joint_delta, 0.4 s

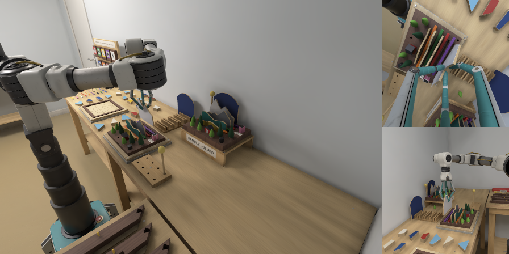R joints 97 44 -88 108 -85 95 -115, 452 -119 159, 1 0 -100, 100 -1 1, 11, tips 0 -7 199, 12 7 200, -12 7 199. Torso joints 381. Base. Camera 31 -996 554, 56 67 -48, 76 -65 -2

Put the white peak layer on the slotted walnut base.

R484512493544492487531489t500509497i496493498m503493498 B500500500
